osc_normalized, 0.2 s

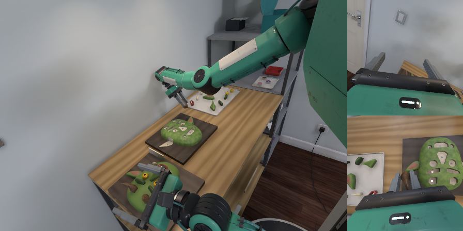R 525 -569 131, -56 23 -80, 38 92 0, 27. L 576 92 285, 95 -30 -7, -27 -93 23, 110. Base. Camera 374 339 688, 20 -80 -57, -98 -16 -13

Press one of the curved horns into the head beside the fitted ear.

[0.072, 0.107, 0.008, -0.010, -0.005, -0.356, 1.00, 0.000, 0.000, 0.000, 0.000, 0.000, 0.000, -1.00, 0.000, 0.000, 0.000]
